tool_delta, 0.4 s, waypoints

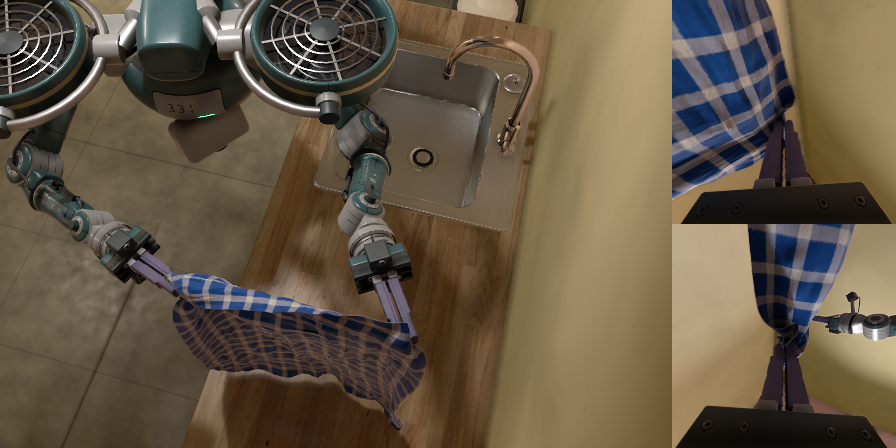R -240 915 347, 75 -32 -58, 61 0 79, 3. L 88 809 239, 22 -33 -92, 96 -9 27, 3. Camera 1458, 0 90 44, 100 0 0

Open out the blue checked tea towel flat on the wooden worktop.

R466467515507490498502 L525514522495518519502
